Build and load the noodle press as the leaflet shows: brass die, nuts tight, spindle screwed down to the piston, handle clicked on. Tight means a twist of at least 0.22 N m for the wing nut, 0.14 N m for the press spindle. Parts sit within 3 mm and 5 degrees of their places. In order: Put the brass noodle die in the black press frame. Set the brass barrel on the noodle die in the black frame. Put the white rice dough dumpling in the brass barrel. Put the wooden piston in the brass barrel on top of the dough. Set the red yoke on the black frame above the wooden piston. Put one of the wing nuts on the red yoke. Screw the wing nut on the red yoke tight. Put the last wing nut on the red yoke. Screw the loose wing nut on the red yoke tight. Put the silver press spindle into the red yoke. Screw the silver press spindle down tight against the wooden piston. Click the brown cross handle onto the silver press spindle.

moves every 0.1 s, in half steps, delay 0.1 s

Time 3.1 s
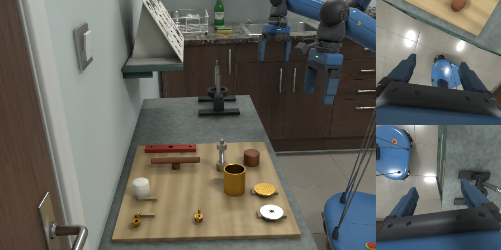C524 R583599610492599486403489477094e663559636 L592599501490599497479501598094e667567534

hold
B501501500
B505504500
B511507500
L497502498 B516511500
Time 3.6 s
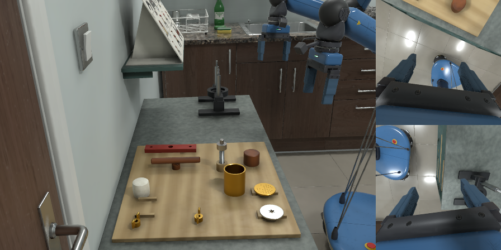C524 R582599609492599486403489477094e662559636 L591598501490599497479501598094e666567533

B520515500
B524518500
B528520501
B531522501
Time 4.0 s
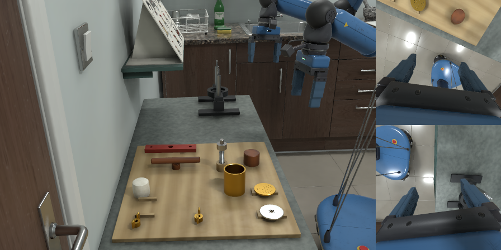C524 R571599604492599486403489477094e652559631 L580599496490599497479501598094e657567529

B533523500
B534524500
B535525501
B535526501
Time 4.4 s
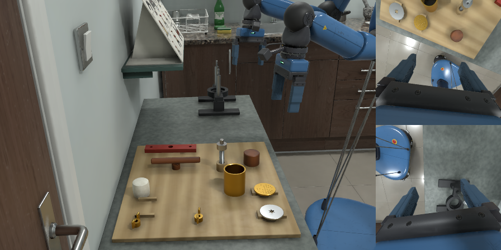C524 R554599597492599486403489476094e636559624 L564599488490599497479501598094e641567522

B535525500
B533524500
B531522501
B527520500
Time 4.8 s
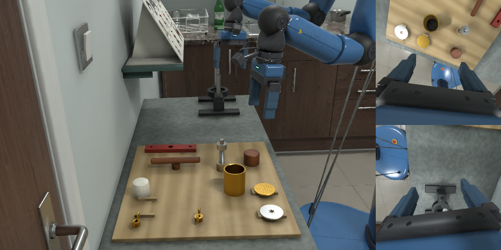C524 R537599588493599486403490476094e619559616 L547599480490599497479501598094e624567514

B524517500
B520514500
B515511501
B510507500
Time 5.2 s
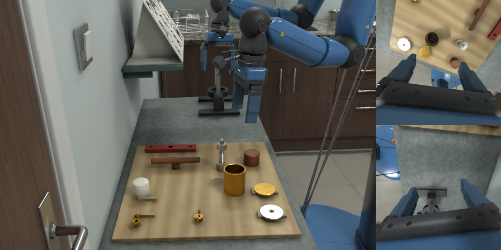C524 R526599583493599486403490476094e607559611 L536599475490599497479501598094e612567508

B505504500
hold
hold
hold
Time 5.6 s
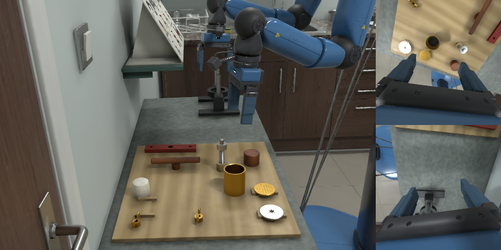C524 R524599582493599486403490476094e604559609 L534599474490599497479501598094e608567506

hold
hold
R501500503 L498504499500502500500
R513496516501506498500 L505516496498508499500
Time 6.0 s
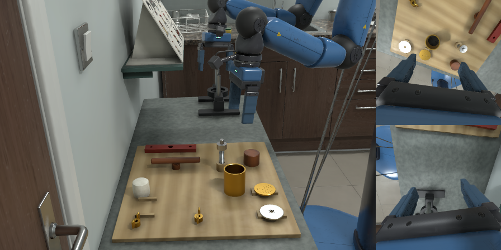C524 R524599582492599486403489476094e604559609 L534599474490599497479501598094e609567506

R529494535501512498500 L513530492499516497500
R546492556501520498500 L521544488501526496500
R559492573503526499500 L526556484498532496481
R565496579503526499500 L526564484498534496500
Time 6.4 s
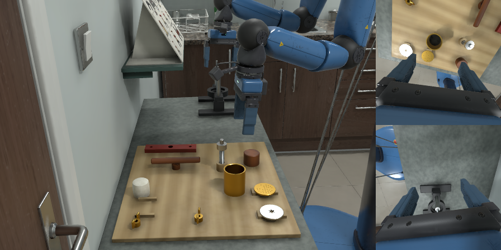C524 R531598591492599488401490487094e610562612 L537607471492600498494502600094e611568507

R565500582504528498500 L527566482499536494500
R563504581504530498500 L525566481499536494500
R563506581503530499500 L524564480499536494500
R564506583501528498500 L524564483499536494500
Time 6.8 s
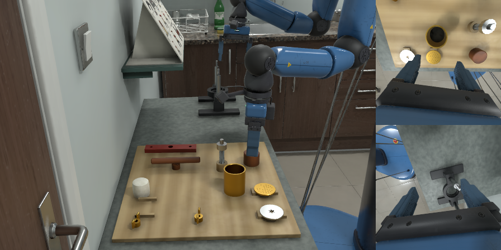C524 R546598609490599492401491509094e625567617 L542622467495600499521502598075e614568508

R564504583501530498500 L524564483499536497500
R564504583503530499500 L524562483499534497500
R563504585502530501500 L523554484501530496500
R561502584500530500500 L515540489499522497500
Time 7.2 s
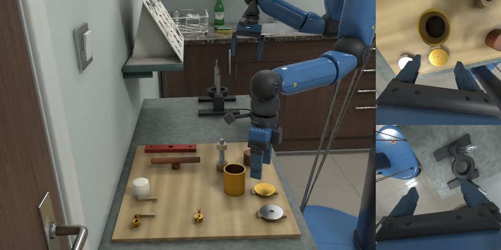C524 R560599627489599495405491531094e639569619 L548636463499600500547501589075e615568507

R561500584500530500500 L510524492501514498500
R563500585500530500500 L504510498500508500500
R563500585500532500500 L500502500
R560498585500530500500
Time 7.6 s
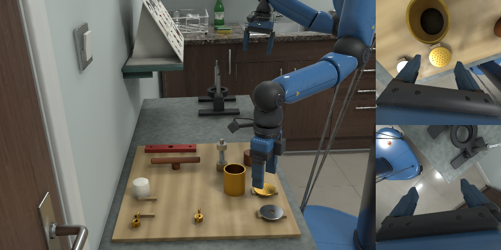C524 R574599646487599496415491552094e649569617 L549641462500600500555500583075e614568507

R560498585500530500500
R560498585500530500500
R560500585502530501500 L500500500
R555502579502528501500
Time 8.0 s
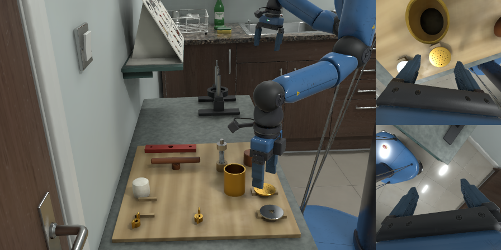C524 R587598664485599498429490570094e650568613 L549641462500600500555500584075e614568507

R547504569502524501500
R533504550503518499500
R522504532501512498500
R510502517
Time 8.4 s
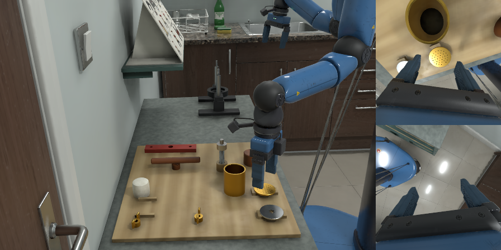C524 R596599677484599501442489581094e648569613 L549641462500600500555500584075e614568507

hold
hold
hold
L503518502
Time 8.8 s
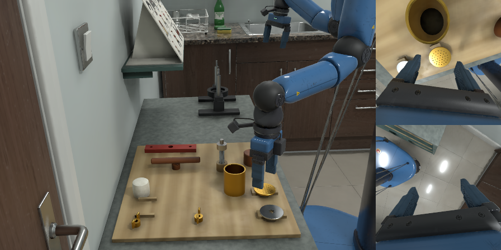C524 R597599678485599502443490581094e647569614 L549641462500600500555500584075e614568507

L504538505
L504540505
L502532501
L500518500
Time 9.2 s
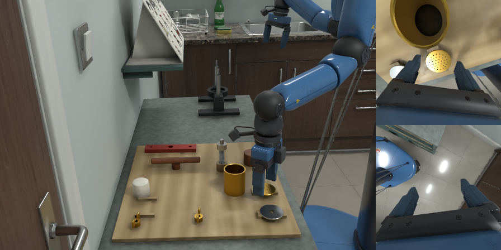C524 R597599678485599502443490581094e647569614 L550648463500600500555500584075e614568507

hold
hold
L502498501500500500474
hold
hold
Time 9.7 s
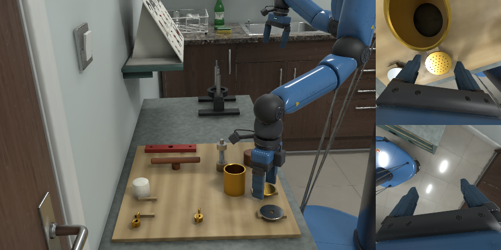C524 R597599678485599502443490581094e647569614 L550649463500600500555500584075e614568506

hold
hold
hold
L500498500
L500480500
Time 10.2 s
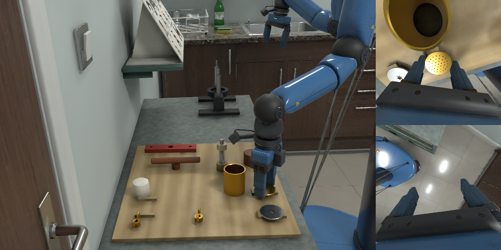C524 R597599678485599502443490581094e647569614 L550649463500600500555500584057e614568506

L500460500
L500448500
L500448500
L502466501
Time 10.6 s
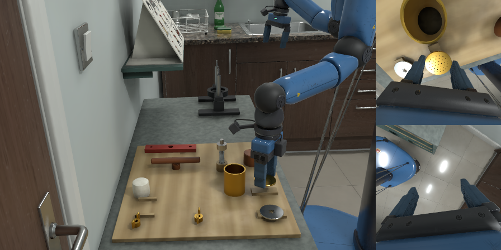C524 R597599678485599502443490581094e647569614 L550640463499600500555500584057e615568508

hold
hold
hold
L497482508500508500500
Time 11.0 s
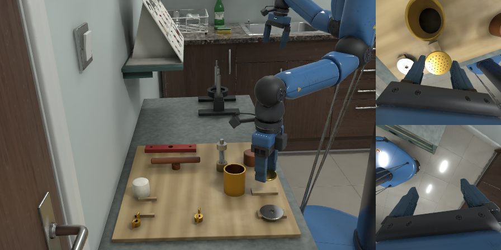C524 R597599678485599502443490581094e647569614 L550638463500600500555500584057e616568508

L496466524500516500500
L493460556500520500500
L489458582502520501500
L488462599502520501500
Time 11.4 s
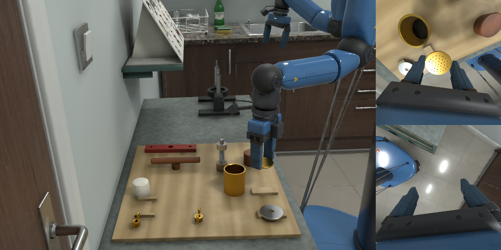C524 R597599678485599502443490581094e647569614 L549631472500600500564500576057e618569510

R500500500 L487466603503518499500
L486470605503516499500
L485472602502516501500
L484472603502516501500
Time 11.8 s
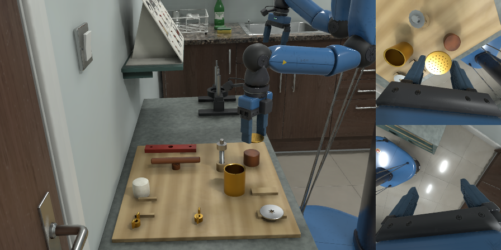C524 R597599678485599502443490581094e647569614 L546624494499600500574500567057e624569513

L485472606502514501500
L486474605503514499500
L486472605504516501500
L483472605503516502500
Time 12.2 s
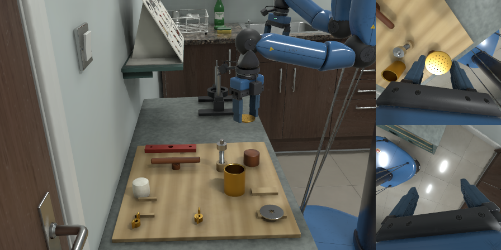C524 R597599678485599502443490581094e647569614 L543618517499600501582500558057e624569513

L484472603502516501500
L484470603502516501500
L483470605502514501500
L483470605502514501500
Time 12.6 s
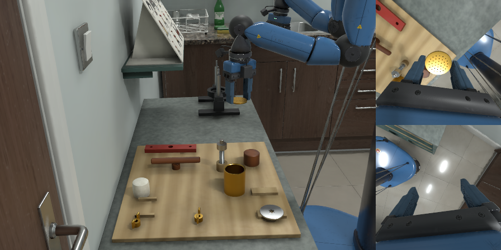C524 R597599678485599502443490581094e647569614 L540611540498600501588501547057e617569515

L486470605503516499500
L486468605503516499500
L486466605502516501500
L485466602500516500500
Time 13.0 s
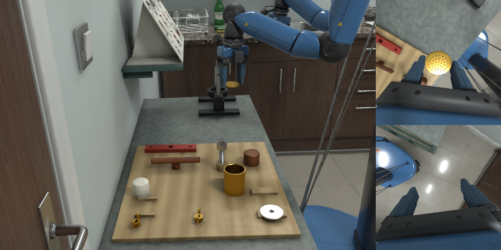C524 R597599678485599502443490581094e647569614 L537605563498600502593501537057e607567522

L487466603500516500500
L487466603500516500500
L488464601500516500500
L488462601500516500500
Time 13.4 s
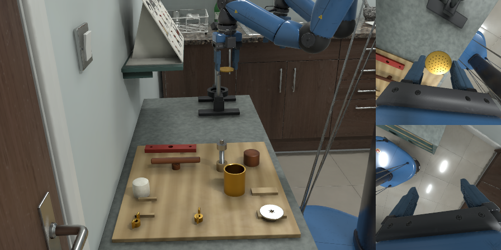C524 R597599678485599502443490581094e647569614 L534598585498600502597502525057e597562534

L488462601500516500500
L489462600500516500500
L491460601501516498500
L492458599501514498500
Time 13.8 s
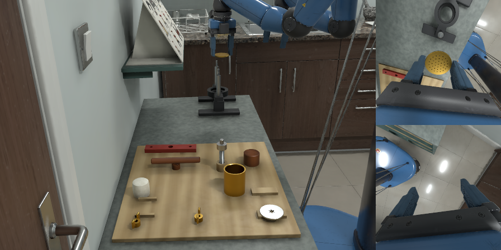C524 R597599678485599502443490581094e647569614 L532589607499600501599501513057e587553549

L492458596498514499500
L492462585498514499500
L494466571500512500500
L497476547500508500500
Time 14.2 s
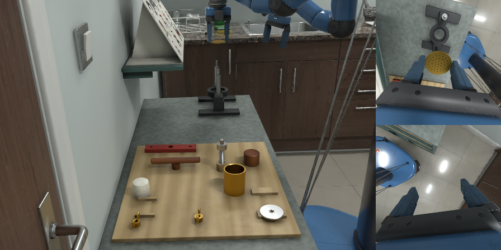C524 R597599678485599502443490581094e647569614 L531581627500600500600500502057e580539565

L497486525500504500500
L499494509
hold
hold
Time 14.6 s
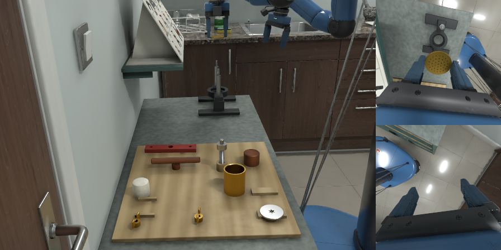C524 R597599678485599502443490581094e647569614 L530579633500600500600500499057e579532571

hold
hold
R500506500e501506498 L502506501e500506500
R500516500e501516498 L502516501e500518500
R501528498e501528498 L500526500e500530500
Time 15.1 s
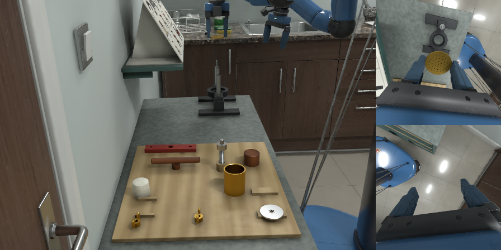C524 R597600678485599502443490581094e647569614 L530579633500600500600500499057e579533570

R500536500e501538498 L498536499e500538500
R500546500e501540498 L500546500e501542498
R500552500e503540495 L500552500e501544498
R500546500e502540497 L500546500e501542498
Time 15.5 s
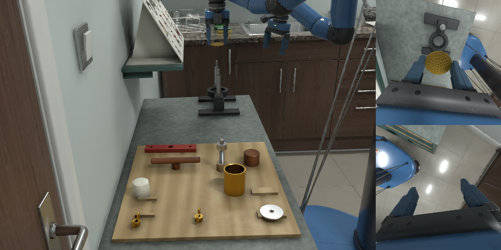C524 R597608678485599502443490581094e647576614 L530588633500600500600500499057e579541570

R500540500e501540498 L501538498e500542500
R500538500e500540500 L501538498e500542500
R501536498e500540500 L500536500e500540500
R500538500e500540500 L500538500e500540500
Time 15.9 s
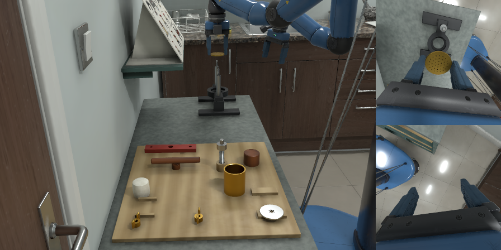C524 R597618678485599502443490581094e647585613 L530597633500600500600500499057e579550570

R500540500e501540498 L500540500e500540500
R500538500e501540498 L500538500e500540500
R500538500e501540498 L500536500e500540500
R500538500e500540500 L500536500e500540500
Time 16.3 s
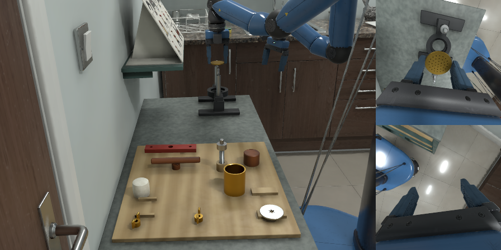C524 R597627678485599502443490581094e647594613 L530606633500600500600500499057e579559570

R502538501e500540500 L501538498e500542500
R502538501e501540498 L500538500e500542500
R500540500e501540498 L502540501e500542500
R500540500e501540498 L502540501e500542500
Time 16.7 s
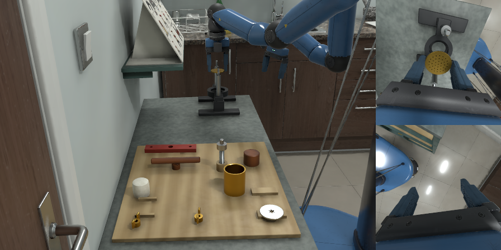C524 R597635678485599502443490581094e647603613 L530615633500600500600500499057e579567570

R501538498e501540498 L500538500e500542500
R501532498e500540500 L500532500e500540500
R500522500e498536503 L500520500e499534502
R500510500e499520502 L501508498
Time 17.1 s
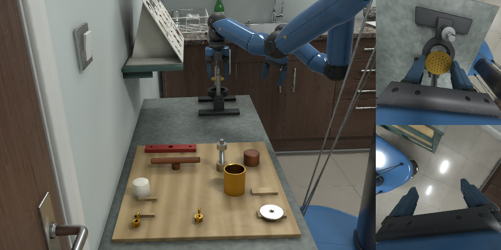C524 R597644678485599502443490581094e647612613 L530623633500600500600500499057e579576570

R500502500
hold
L500502500
hold
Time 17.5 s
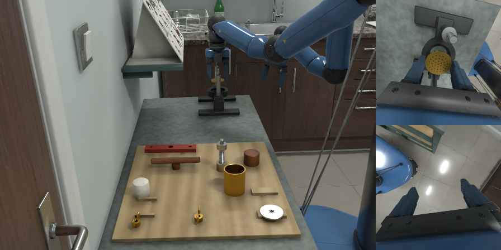C524 R597645678485599502443490581094e647615614 L530624633500600500600500499057e579579570

L500500500
L500510500
L501526498
L501534498
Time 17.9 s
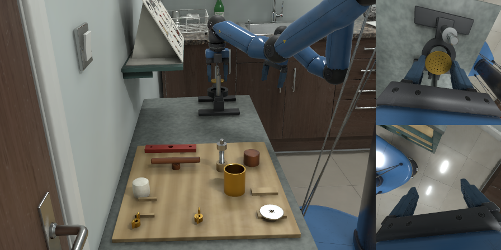C524 R597645678485599502443490581094e647615614 L530625633500600500600500499057e579579570

L500534500
L500526500
L503520499
L502512501
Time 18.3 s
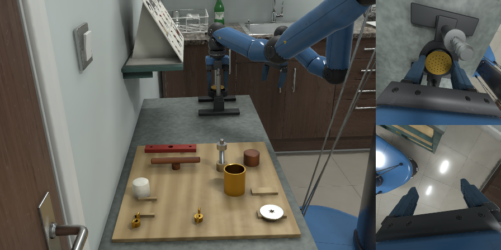C524 R597645678485599502443490581094e647615614 L530633633500600499600500499057e579579570

L500504500
hold
hold
L500500500500500500514
L500500500500500500510
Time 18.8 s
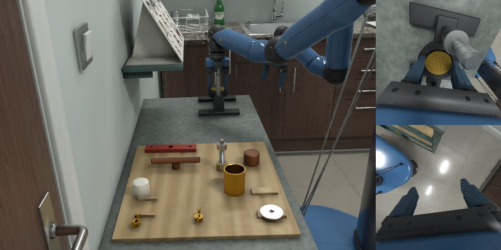C524 R597645678485599502443490581094e647615614 L530634633500600500600500499057e579580570

hold
hold
hold
hold
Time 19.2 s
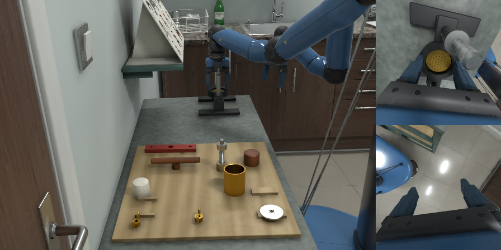C524 R597645678485599502443490581094e647615614 L530634633500600500600500499067e579580570

hold
L501484498499504502500
L499464497498508503500
L498454489497516508500
L497454476495526511500
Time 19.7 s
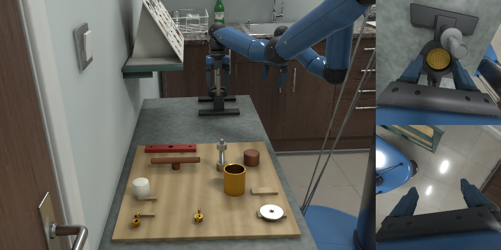C524 R597645678485599502443490581094e647615614 L530631632499600499600501496067e579580570

L496466461495532514500
L495478448497534515500
L495492433497534515500
L495500423497534515500
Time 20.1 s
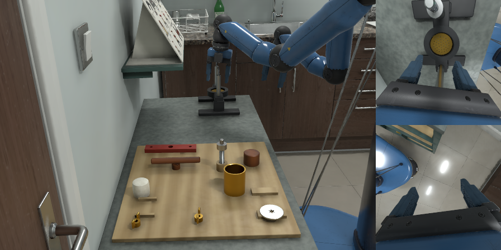C524 R597645678485599502443490581094e647615614 L529623625488599498596511474067e583587565

L494508413495536514500
L496512407494536513509
L497516403492534512500
L497516398490534510500
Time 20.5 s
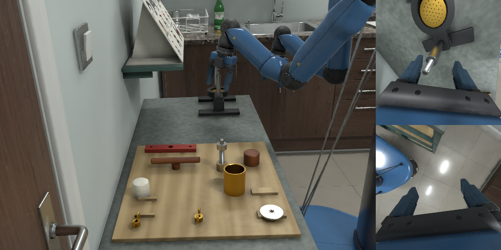C524 R597645678485599502443490581094e647615614 L528624606477597500584520449067e590599551

L497514396489534509500
L496512393485534507500
L499510392482534505500
L500508391481532504500
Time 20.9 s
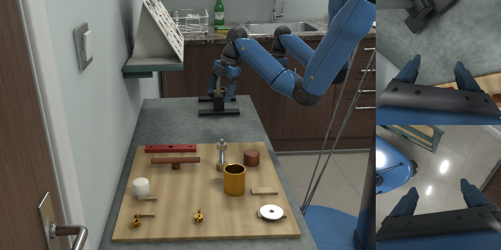C524 R597645678485599502443490581094e647615614 L527627583470595500566520427076e597608536

L500504391481532504500
L502502392479532502500
L502502392478530500500
L504500393477530498500
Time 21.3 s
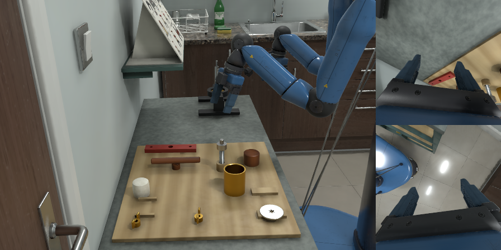C524 R597645678485599502443490581094e647615614 L527628559467594494545510411076e605612525

L504498393478530497500
L504496393476530496500
L506494392477530494500
L508494394479530492500
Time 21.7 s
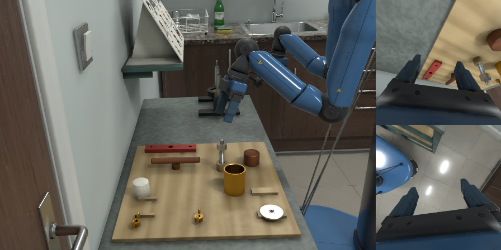C524 R597645678485599502443490581094e647615614 L528627536467593487523494403076e611614518

L508492394479530492500
L505490394479532492500
L505490394480532491500
L505490394481530489500
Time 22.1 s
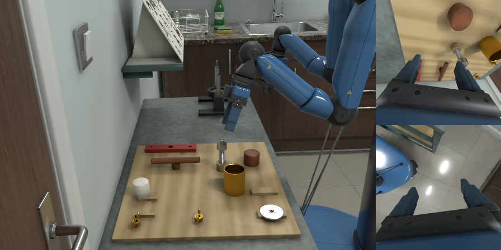C524 R597645678485599502443490581094e647615614 L530626512468593480498479402076e615614514

L503492395482530487500
L500494395482530487500
L496498393480530486500
L494500393480530486500
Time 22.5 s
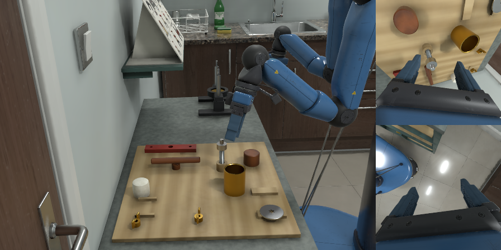C524 R597645678485599502443490581094e647615614 L531624489470592476473467409076e614614512

L490502403482526487500
L488504416484522489500
L488504440488516492500
L492504465493512495500
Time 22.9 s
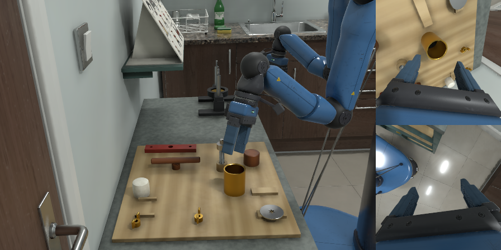C524 R597645678485599502443490581094e647615614 L529624468474591469452460422076e608613508

L494502484487534486500
L496498495478568475500
L498498499474590467500
L500500500473596465500
